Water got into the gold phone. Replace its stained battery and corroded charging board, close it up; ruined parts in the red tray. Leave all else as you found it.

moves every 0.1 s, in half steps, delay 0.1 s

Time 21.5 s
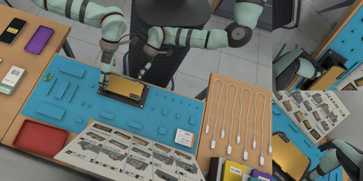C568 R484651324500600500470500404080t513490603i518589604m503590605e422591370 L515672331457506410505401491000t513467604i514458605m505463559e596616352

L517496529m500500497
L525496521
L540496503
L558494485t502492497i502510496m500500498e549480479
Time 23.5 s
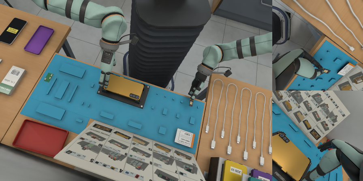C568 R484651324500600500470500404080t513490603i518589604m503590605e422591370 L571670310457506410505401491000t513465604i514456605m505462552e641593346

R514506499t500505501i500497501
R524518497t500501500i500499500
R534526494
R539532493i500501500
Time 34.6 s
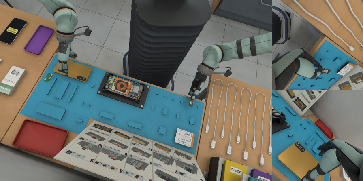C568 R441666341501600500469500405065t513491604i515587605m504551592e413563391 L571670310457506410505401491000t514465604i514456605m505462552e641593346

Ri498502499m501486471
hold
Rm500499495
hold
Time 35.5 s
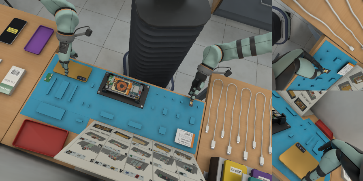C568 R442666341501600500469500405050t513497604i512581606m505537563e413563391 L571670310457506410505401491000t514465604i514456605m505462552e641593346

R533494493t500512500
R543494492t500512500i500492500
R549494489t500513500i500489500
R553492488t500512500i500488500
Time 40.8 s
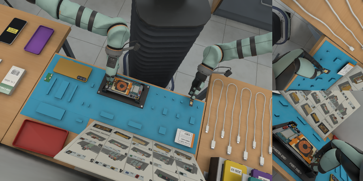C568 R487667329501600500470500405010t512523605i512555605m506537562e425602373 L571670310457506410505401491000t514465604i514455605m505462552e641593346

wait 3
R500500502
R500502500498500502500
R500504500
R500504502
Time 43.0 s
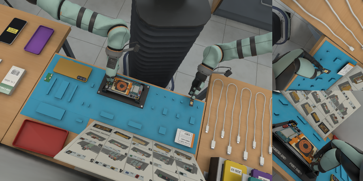C568 R487668328500600499470499405007t512525605i513552606m506537557e426603373 L572670310457506410505401491000t514465604i515456605m505462552e641593346

hold
Rm500500497
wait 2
R500500502
R500498502m500501499
hold
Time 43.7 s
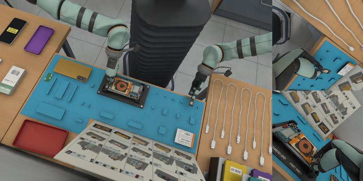C568 R487668328500600499470499405007t512525605i513552606m506537554e426603373 L572670310457506410505401491000t514465604i515456605m505462552e641593346

R500496502
hold
R500494502
R500492502
R500490502
R503490503
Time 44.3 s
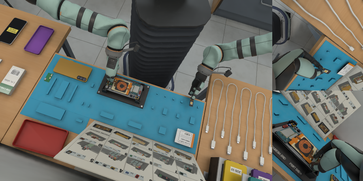C568 R487667328500600499470499405006t512526605i513552605m506538553e425603373 L571670310457506410505401491000t514465604i515456605m505462552e641593346

R502490502t502513496m500500499
hold
R500496502
Lt502492497
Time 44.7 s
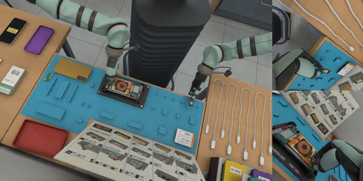C568 R487666328500600499470499405005t512526604i513551605m506538552e425602373 L572670310457506410505401491000t514465604i515456605m505462552e641593346

hold
R498498502
R487496499t502511497i502490497
R470494496t502510497
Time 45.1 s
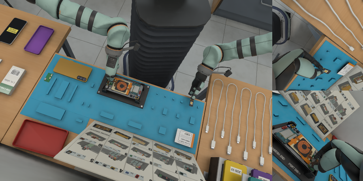C568 R486666328499600499470499405005t512526604i513551605m506538552e424601374 L572670310457506410505401491000t514465604i515456605m505462552e641593346

R453494492i501491497
R438492489t501509497
R431492487i501492497
R431496487e476438514
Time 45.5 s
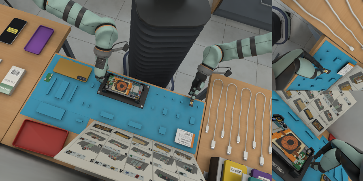C568 R473665325500600499470499405005t512526604i513550605m506538552e418590377 L571670310457506410505401491000t514465604i515456605m505462552e641593346

R447512491502500500500t501509498
R464528496
R481532498i501492498
R494528499
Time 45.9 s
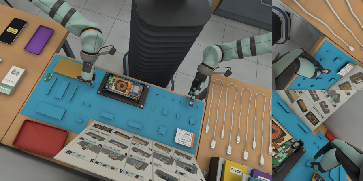C568 R464671324500600500470500405005t512526605i513550605m506538552e417586379 L571670310457506410505401491000t514465604i515456605m505462552e641593346

R500514502
R502502502
hold
hold
R500498502497500497500
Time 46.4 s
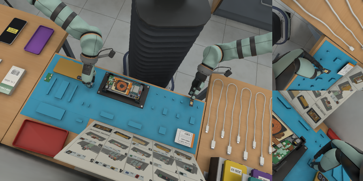C568 R464673323500600500470500405005t512527605i513551605m506538552e417588379 L571670310457506410505401491000t514465604i515456605m505462552e641593346

R500498502496500493500
R500498502498500490500 Lt503492497
R498500502498498490500
R498500502496498491500
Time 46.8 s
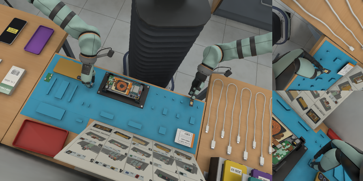C568 R464674323506600499470500405005t512527605i513551605m506538552e417587381 L571670310457506410505401491000t514465604i515456605m505462552e641593346

R500498502496500491500
R500498502498500490500
R500500502498498490500
R500500502496500491500
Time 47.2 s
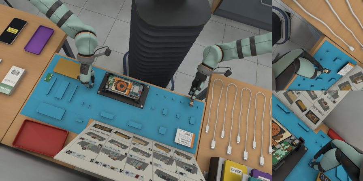C568 R463674323513599496471500404005t512527605i513551605m506538552e416586382 L571670310457506410505401491000t515465604i515456605m505462552e641593346

R498500502496500493500t501507498i501493498m500500501
R500502502
R502504502
hold
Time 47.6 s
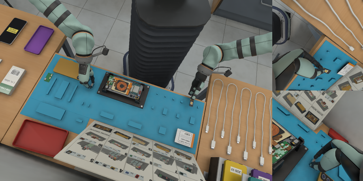C568 R463675323517598495471500404005t512527605i513551605m506538553e416586383 L571670310457506410505401491000t515465604i515456605m505462552e641593346

hold
hold
Rt501506498i501494498
Rt501502499i501498499m500500502
Rt501498500i500503500m499500505
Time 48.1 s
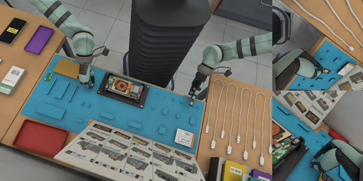C568 R463675323517598495471500404005t512526604i513551605m506538553e416586383 L571670310457506410505401491000t515465604i515456605m505462552e641593346

Rt500496500i499505500m499499508
Ri499506500
hold
Rt500499500m500500502
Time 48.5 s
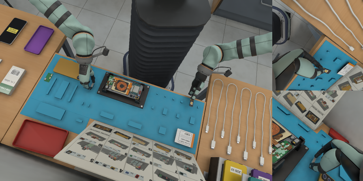C568 R463675323517598495471500404011t512523604i513556605m505537561e416586383 L571670310457506410505401491000t515465604i515456605m505462552e641593346

R500498502
hold
hold
R502494502
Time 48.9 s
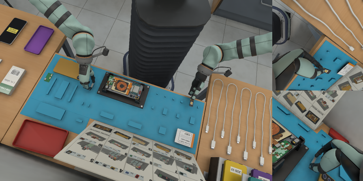C568 R463676323517598495471500404011t512523604i513557605m505537562e416586383 L571670310457506410505401491000t515465604i515456605m505462552e641593346

R502488502
R502480502
R502470502
R504462501
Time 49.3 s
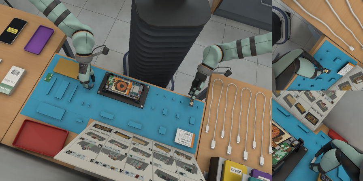C568 R464673323517598495471500404011t512523604i513557605m505537562e415585383 L571670310457506410505401491000t515465604i515456605m505462552e641593346

R509456502
R524458499500500502500i500499501
R548468495501500506500 Lt501492497i501510495
R570480492502500508500e520542461
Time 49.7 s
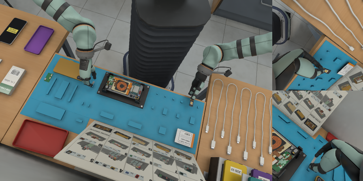C568 R469664323515599495471500404011t512523604i513557606m505537562e415582381 L571670310457506410505401491000t515465604i515456605m505462552e641593346

R588490492502502510500e533568447
R598494490503502512500i500499499
R600496490505500511500
R598496490503500512500
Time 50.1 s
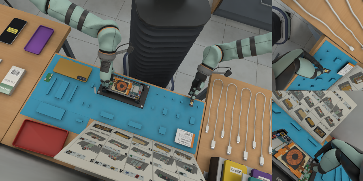C568 R489663320507600498470500404011t512522604i513555605m505537562e425599369 L571670310457506410505401491000t514465604i516456605m505462552e641593346

R592498491503502512500e580578445
R576502493502502510500e572558455
R554510494501500506500
R531512499501500504500
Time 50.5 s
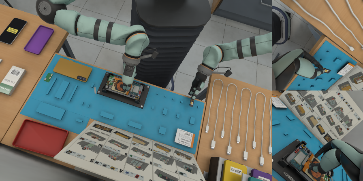C568 R506664318500600499470500405011t512522604i513555605m505537562e441613360 L572670310457506410505401491000t514465604i516456605m505462552e641593346

R511504502
R500498502
hold
hold
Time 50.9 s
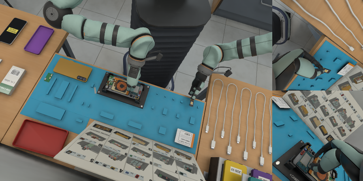C568 R507665318500600500470499405011t512522604i513555605m505537562e442614360 L572670310457506410505401491000t514465604i516456605m505462552e641593346

hold
R500504502
R500512502
R500512502
R498508502
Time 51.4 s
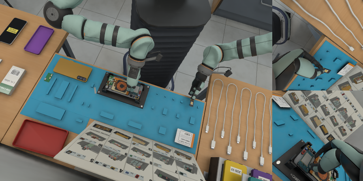C568 R507667318500600500470499405011t512522604i513555605m505537562e443615360 L572670310457506410505401491000t514465604i516456605m505462552e641593346

hold
Ri500501500
hold
hold
Rt500505500i500496500
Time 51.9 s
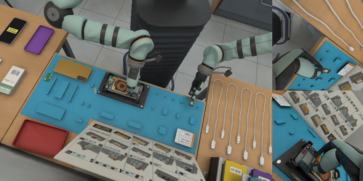C568 R507668318500600500470499405011t513523604i513555605m505537562e443615361 L572670310457506410505401491000t514465604i516456605m505462552e641593346

R500500502
hold
Rt500502499i500498499
Rt501507498i501493498m500500499
Rt501511497i501489497m500500497
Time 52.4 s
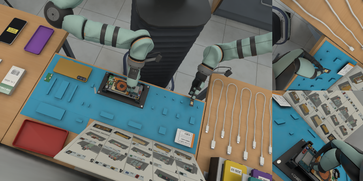C568 R507668318500600499470499405007t513526604i513554605m505537562e443615361 L572670310457506410505401491000t514465604i516456605m505462552e641593346

Rt501513496i502487496
Rm500500497
Rm500500497
hold
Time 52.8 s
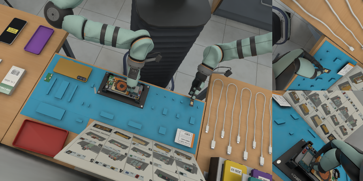C568 R507668318500600499470499405006t512526604i513553605m505537558e443615361 L572670310457506410505401491000t514465604i516456605m505462552e641593346

hold
Rm500500497
hold
hold
R500500502m500500498
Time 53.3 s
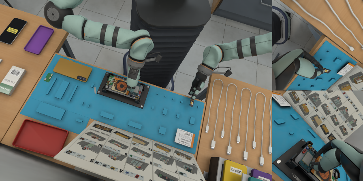C568 R507668318500600499470499405006t512526604i513553605m505537555e443615361 L572670310457506410505401491000t514465604i516456605m505462552e641593346

R500498502 Lt502492497i500509497
hold
R500496502
R500494502
hold
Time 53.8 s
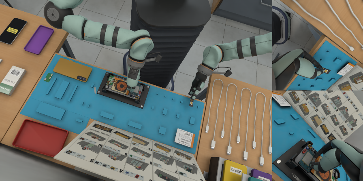C568 R507668318500600500470499405007t513526604i513553605m505537553e443615361 L572670310457506410505401491000t515465604i514456605m505462552e641593346

R500492502
R500490502
R500490502
R500490502
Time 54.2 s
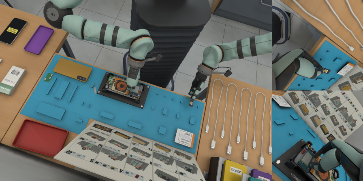C568 R507667318500600499470499405006t512526604i513553605m505537553e442615361 L572670310457506410505401491000t515465604i514456605m505462552e641593346

hold
hold
hold
R511496493t501510497i501489497m500501499
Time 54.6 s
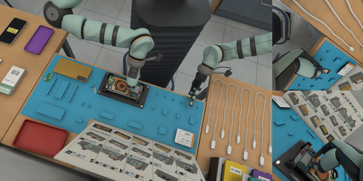C568 R507666318500600500470499405006t512526604i513553605m505537553e442615361 L572670310457506410505401491000t515465604i514456605m505462552e641593346

R523494485i501490497
R535494474t501509497i501491497
R547492465t501509498e545506465
R558490458t501508498e556504459
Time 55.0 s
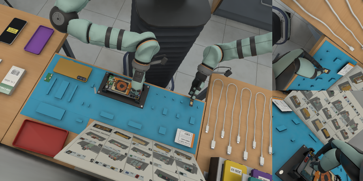C568 R513666314500600500470500405006t512526604i513553605m505538552e447616358 L572670310457506410505401491000t515465604i514456605m505462552e641593346

R565490452i501492498e565506459 Lt500492497
R560494456e561504464
R549502464e551500472
R535516476
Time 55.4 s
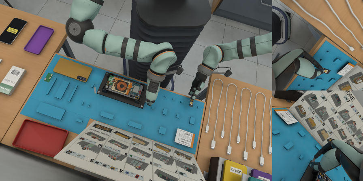C568 R528665303499600500469500405006t512526604i513553605m505538552e463617347 L572670310457506410505401491000t514465604i514456605m505462552e641593346

R522530487
R509532494500500498500
R502526500
R500514502
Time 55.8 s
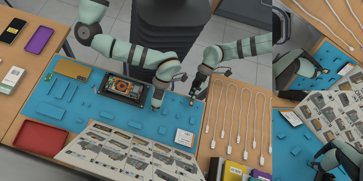C568 R531672300500600500469500405006t512526604i513553605m505538552e467619347 L572670310457506410505401491000t514465604i514456605m505462552e641593346

hold
hold
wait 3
R496498501
hold
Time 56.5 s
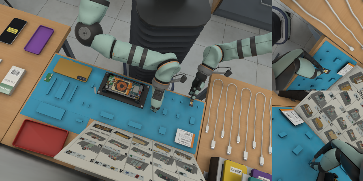C568 R531673300500600500469500405006t512526604i513553605m505538552e467619347 L572670310457506410505401491000t514465604i514456605m505462552e641593346

R498496502
Li502511495
hold
hold
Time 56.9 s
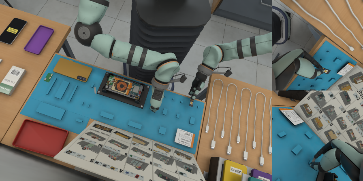C568 R531673300500600500469500405006t512526604i513553605m505538552e467619347 L572670310457506410505401491000t514465604i514456605m505462552e641593346

R498498502499500496500
R498500502498498492500 Li501509496
R498500502496498491500
R498498502496500491500
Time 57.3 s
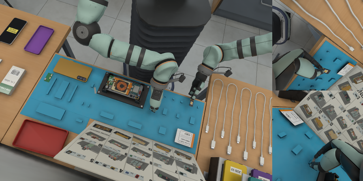C568 R531673300505600498470500405006t512526604i513553605m505538552e465619348 L572670310457506410505401491000t514466604i514456605m505462552e641593346

R497498503498500490500
R496500501496500491500
R498500502496500491500
R498500502498500490500
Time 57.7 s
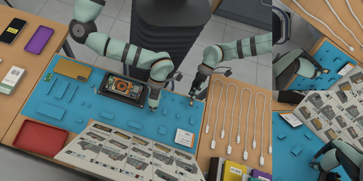C568 R530674300512599496470500405006t512526604i513553605m505538552e462619350 L572670310457506410505401491000t514466604i514456605m505462552e641593346

R498500502498500490500
R498502502496500493500e489494498
R498504502e495496497
R498504500500500498500
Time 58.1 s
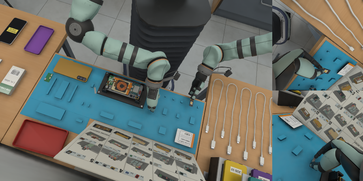C568 R530675300517598494470500405006t512526604i513553605m505538552e460618350 L572670310457506410505401491000t514466604i514456605m505462552e641593346

hold
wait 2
Rt501506498i501493498m500500501
R500498502t501502499i501497499m500500502
Rt500498500i500502500m500498506
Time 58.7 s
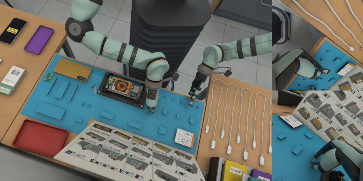C568 R530675300518598494470500405006t513526604i513553605m505538553e460618350 L572670310457506410505401491000t514466604i514456605m505462552e641593346

Rt500496500i500503500m500499509
Ri499504500
Ri499504500
Ri500502500
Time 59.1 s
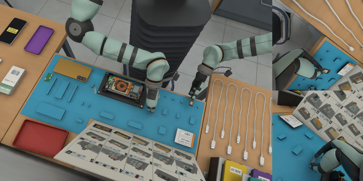C568 R530676300518598494470500405011t512523604i513556605m505536561e460618350 L572670310457506410505401491000t514466604i514456605m505462552e641593346

Ri500500501m500500501
R500496502i500499500
R500492502t500503500i500497499
R500488502t500500501i500499499 Lt500492497
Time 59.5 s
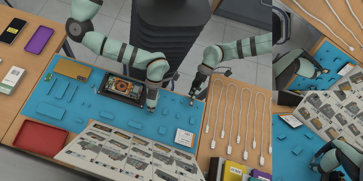C568 R530675300518598495470500405011t512523604i513556605m505536562e460618350 L572670310457506410505401491000t514466604i514456605m505462552e641593346

R498484500
R498486500t500499500
R500492502
hold
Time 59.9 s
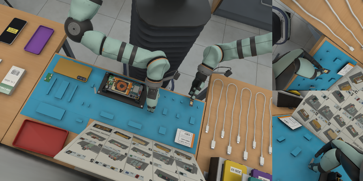C568 R530673300518598494470500405011t512523605i513556605m505536562e459618350 L572670310457506410505401491000t513466604i514456605m505462552e641593346

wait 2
Rt500499500i500502501
Rt500492501i499510502
Rt500481502i499521502
Rt500472500i500526499
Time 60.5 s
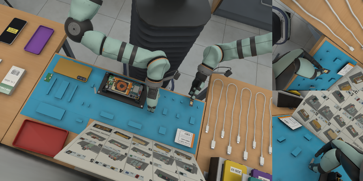C568 R530673300518598494470500405018t512519605i512562607m505536562e459618350 L572670310457506410505401491000t513466604i514456605m505462552e641593346

Rt500474498i501523497
hold
hold
hold
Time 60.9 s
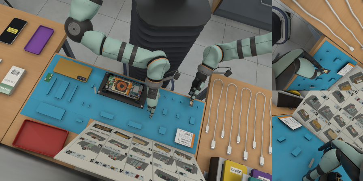C568 R530673300518598494470500405058t512491604i513588604m505536562e459618350 L572670310457506410505401491000t513466604i514456605m505462552e641593346

hold
hold
hold
R498482502t501508501i500492501
R495464505t501511498i500486494
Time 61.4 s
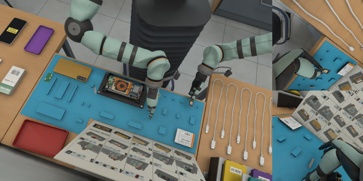C568 R530672300518598494470500405058t512491604i513587604m505536562e459618350 L572670310457506410505401491000t513466604i514456605m505462552e641593346

R484458512t500514493i500484489
R471458519499500496500t500513487i500489487
R450472532498500492500t500510495i500498501e440478524
R430490544498500490500t500513497i501490499m500500498e419472541
